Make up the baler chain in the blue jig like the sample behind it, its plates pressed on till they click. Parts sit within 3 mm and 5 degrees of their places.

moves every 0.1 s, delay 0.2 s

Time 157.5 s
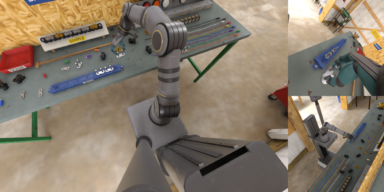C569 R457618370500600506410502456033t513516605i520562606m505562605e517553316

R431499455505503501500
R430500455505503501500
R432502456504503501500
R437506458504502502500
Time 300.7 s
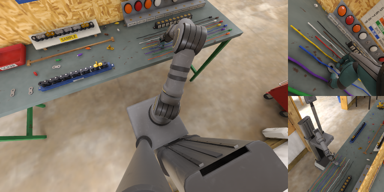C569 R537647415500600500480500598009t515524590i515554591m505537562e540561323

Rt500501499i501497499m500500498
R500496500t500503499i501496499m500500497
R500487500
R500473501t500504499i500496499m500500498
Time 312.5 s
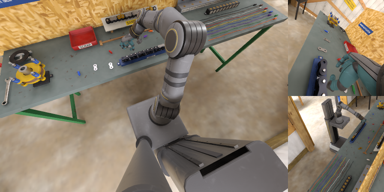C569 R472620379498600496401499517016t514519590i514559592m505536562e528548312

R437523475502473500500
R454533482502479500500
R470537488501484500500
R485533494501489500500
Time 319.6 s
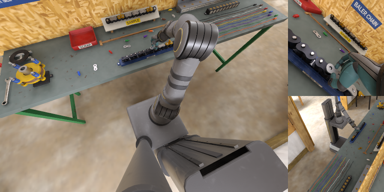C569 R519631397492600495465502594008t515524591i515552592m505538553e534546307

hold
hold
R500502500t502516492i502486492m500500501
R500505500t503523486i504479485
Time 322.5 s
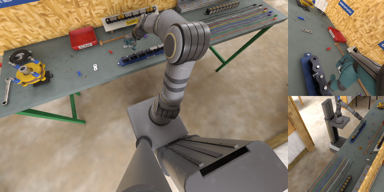C569 R476620383495600497421498561016t514520591i514560592m505537562e526544304

R421499475502466499500
R422500475502467499500
R422501475502468499500
R423504476502470500500
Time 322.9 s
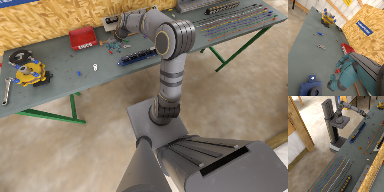C569 R450620376497600498404498527016t514520591i514560592m505537562e521548313

R429514478501473500500
R438524480501476500500
R455533486501481499500
R471537491501486500500
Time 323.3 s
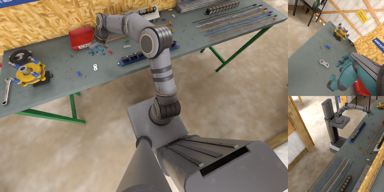C569 R426621368499600499400499492016t514520591i514560592m505537562e509559322

R486532495501491500500
R494524498
R498514499500497500500
hold
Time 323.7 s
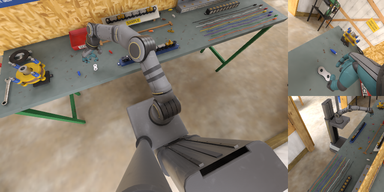C569 R414632364500600500403500474016t514520591i514560592m505537562e499570327

hold
hold
hold
R502504499
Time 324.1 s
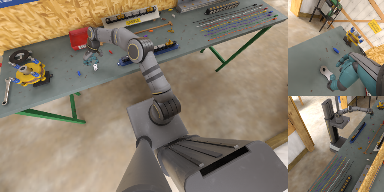C569 R413636364500600500404500471016t514520591i514560592m505537562e498572328

R503510497
R503517496500500501500
R502520497
R501518499
R501513500
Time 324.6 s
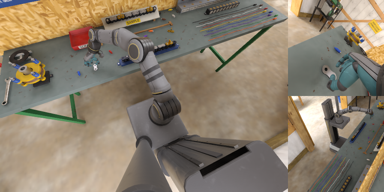C569 R413638363500600500404500471016t514520591i514560592m505537562e498572329

hold
R501503500
hold
Ri499499500
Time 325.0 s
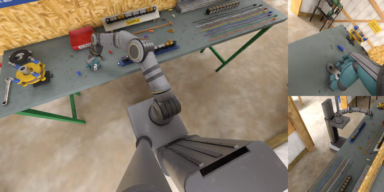C569 R413643363500600500404500471016t514520591i514560592m505537562e499574330

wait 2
Rt501505500i501495500
hold
Ri501495500
Ri500495500
Ri500495500
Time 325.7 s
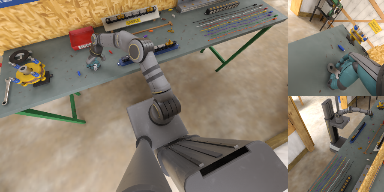C569 R413644363500600500404500471011t514523591i515556592m505537562e498574330

Rt500498499i500499499
Rt500501498i501497498m500500499
Rm500500498
R501494500t500504499i500497499m500500497
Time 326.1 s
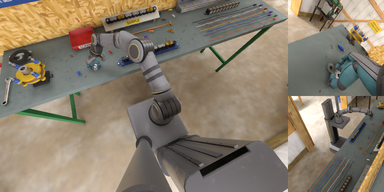C569 R413644363500600500404500471008t515523591i515552592m505537562e498574330

R501484500500501500500i500496499
R504468501500505500500t500504499m500500497
R509450503500511501500t500505498i501494498
R522442507500517501500t500506497i501493497m500500497
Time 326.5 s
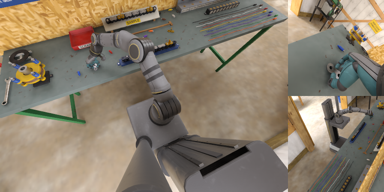C569 R413641363500600500404500472008t515524590i515552592m506537559e499572329

R539445512499523501500t500507497
R556459517499527501500t501508497i502492496m500500498
R569475521498531501500
R575488523498533501500m500500498
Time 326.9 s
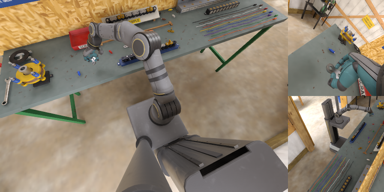C569 R419626365499600500401499487008t515524591i515552592m506537556e505562324

R578496525498535501500
R579499525498536501500
R579500525498537501500
R579500524497537501500m500501499
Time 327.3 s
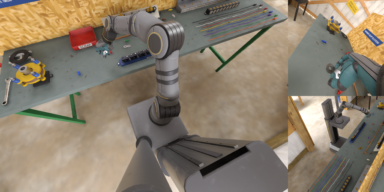C569 R444620373496600499404497527008t515524591i516552592m506537554e520547310

R579500524497536501500
R579500525497535501500
R579500525497534501500
R577501524497532501500
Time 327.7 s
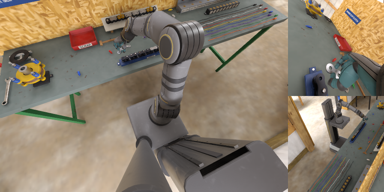C569 R466620379494600498420497559008t515524591i516552592m506538553e524543303

R573504523497528500500
R564510520497523500500
R550518516498518500500
R534522511499513500500
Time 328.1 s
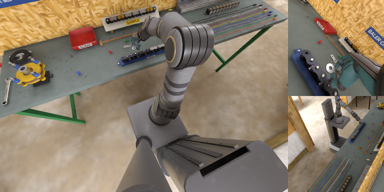C569 R491620387492600497446498584008t515524591i516552592m506538553e527542298

R519521506
R508516502
hold
R500504500
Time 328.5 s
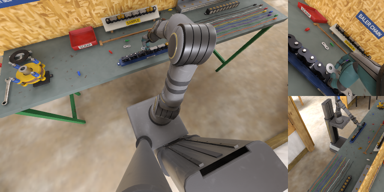C569 R504626391491600497461499592008t515524591i516552592m506538553e529543301

hold
hold
hold
R500501501498502499500
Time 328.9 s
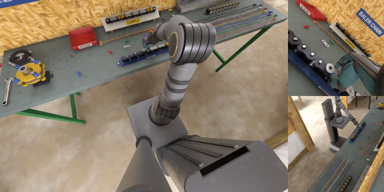C569 R505629391491600497462499592008t515524591i516552592m506538553e529543302

R500503501497504499500
R500505501
R500505501
R500506501
R500506501
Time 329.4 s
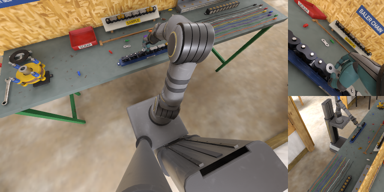C569 R505630391492600495464502593008t515524591i516552592m506538553e529543302

hold
hold
R500502500
hold
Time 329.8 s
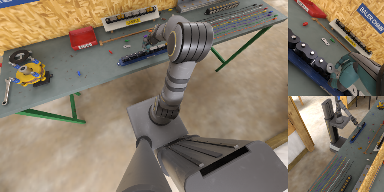C569 R505631391492600495465502594008t515524591i516552592m506538553e529544303

hold
hold
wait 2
R500501500
hold
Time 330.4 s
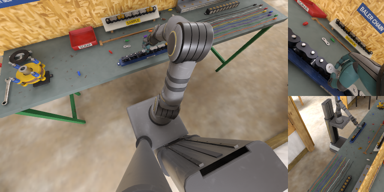C569 R505632391492600495465502594008t515524591i516552592m506538553e529544304

hold
R500503500t502511495i501490495
R500506500t503519490i503483490m500500501
R500508500t504526483i505477483
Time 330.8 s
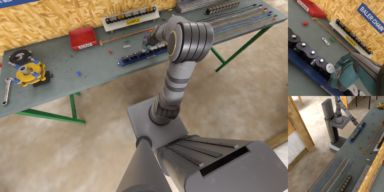C569 R505632391492600495465502594008t515524591i516552592m506538553e529544304

R500511501i505477483
R500513501m500500499
R500515501t503526484
hold
